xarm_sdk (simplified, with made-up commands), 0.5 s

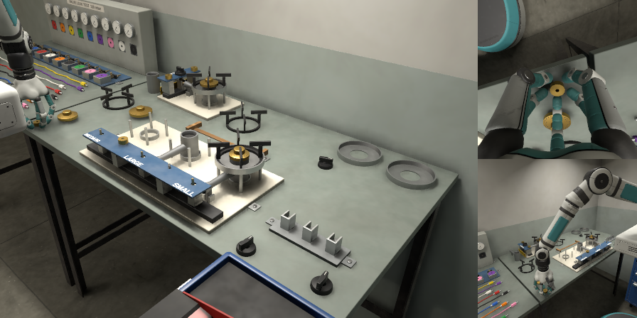R 403 475 4, 0 0 -100, 95 31 0, 36, tips 0 -26 147, 25 -8 147, 15 21 147, -15 21 147, -25 -8 147. Base. Camera -88 -809 589, 65 56 -51, 66 -75 0
arm.set_servo_cartesian([402.9, 475.3, 3.7, 180.0, 0.0, 108.0])
arm.set_gripper_position(192)
arm.move_thumb(0.0, -26.2, 147.0)
arm.move_index(25.0, -8.2, 146.9)
arm.move_middle(14.9, 20.8, 147.0)
arm.move_ring(-15.3, 20.7, 146.7)
arm.move_little(-24.8, -7.6, 146.7)
base.move(0.0, 0.0, 0.0)

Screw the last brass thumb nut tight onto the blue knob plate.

arm.set_servo_cartesian([402.7, 475.3, 3.7, 180.0, 0.0, 108.0])
arm.set_gripper_position(42)
arm.move_thumb(0.0, -14.8, 147.1)
arm.move_index(14.9, -4.7, 147.1)
arm.move_middle(8.5, 11.9, 147.1)
arm.move_ring(-10.1, 13.7, 146.9)
arm.move_little(-15.9, -4.8, 146.8)
